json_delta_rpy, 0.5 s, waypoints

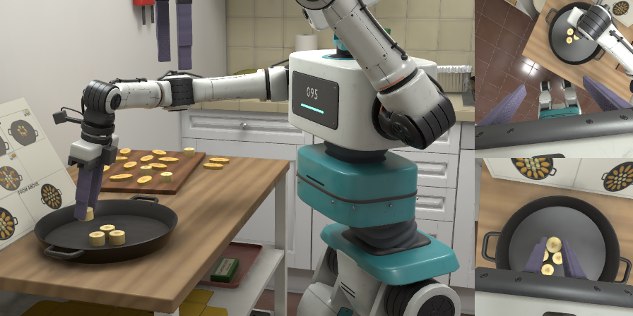R 606 -174 70, 18 -14 -97, -63 -78 0, 32. L 440 -19 405, 0 0 -100, 0 -100 0, 128. Base. Camera 804 1228 556, -36 -90 -26, -93 37 -1

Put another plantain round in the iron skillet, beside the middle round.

{"right": {"position": {"x": -1.5, "y": -0.7, "z": -43.5}, "rotation": {"roll": 0.0, "pitch": 0.1, "yaw": -0.4}, "grip": 0.37}, "left": {"position": {"x": 0.2, "y": 0.4, "z": -0.2}}}
